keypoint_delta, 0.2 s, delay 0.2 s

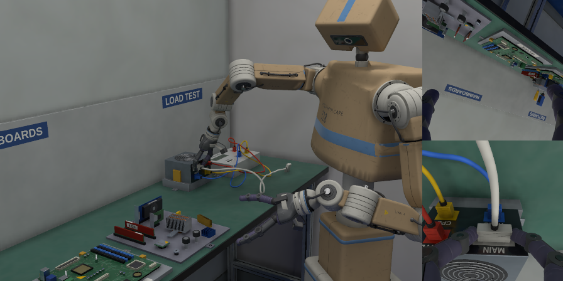R -59 584 1853, -34 91 24, -57 1 -82, 35, tips 0 -24 145, 0 28 146. L 73 501 1125, -90 35 26, -10 42 -90, 126, tips 0 75 146, 0 -74 147. Base. Camera 689, -1 25 97, 100 2 0

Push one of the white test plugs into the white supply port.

R499500500510500519488500485t500488500i500510500 L499500501501500499501500500 B500500500
